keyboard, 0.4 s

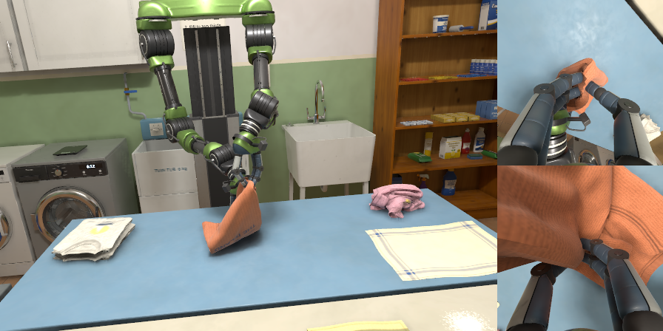R -48 543 1088, 2 94 -34, -82 21 53, 0, tips 0 -6 146, 12 6 147, -12 4 148. L -19 376 1004, 1 99 -15, -82 -7 -56, 2, tips 0 15 144, 12 -3 147, -12 -4 145. Base. Camera 1458, -2 31 95, 100 6 0

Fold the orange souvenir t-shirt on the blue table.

R> a16 r5 w3 i1 q4 j1 L> f4 w4 x2
